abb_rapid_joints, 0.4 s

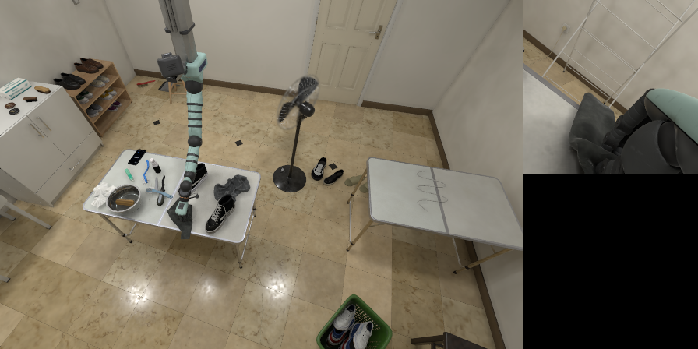R joints -8 32 46 6 -29 2, 687 89 26, 21 1 -98, 98 3 21, 4, tips 15 36 125, 21 55 126, 5 56 125, -12 43 56, -28 40 51. Torso joints 264. Base. Camera 1321 748 1563, -59 -12 -80, -22 98 1
MoveAbsJ [-8.2,31.6,46.4,5.6,-29.0,1.7], vmax, fine, tool0;
g_MoveTo 3.8;
Set_thumb [14.8,36.5,124.6];
Set_index [21.1,55.0,126.0];
Set_middle [5.0,55.5,124.9];
Set_ring [-11.8,42.8,55.6];
Set_little [-27.7,39.9,51.1];
Set_torso [264.3];
Set_base [0.0,0.0,0.0];

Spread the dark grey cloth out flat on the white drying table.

MoveAbsJ [-11.4,32.1,45.6,8.4,-28.8,2.5], vmax, fine, tool0;
g_MoveTo 0.0;
Set_thumb [19.2,72.3,105.9];
Set_index [19.1,34.8,116.6];
Set_middle [5.0,39.9,115.9];
Set_ring [-11.6,42.0,56.2];
Set_little [-27.5,40.0,51.1];
Set_base [-0.1,-0.2,0.0];
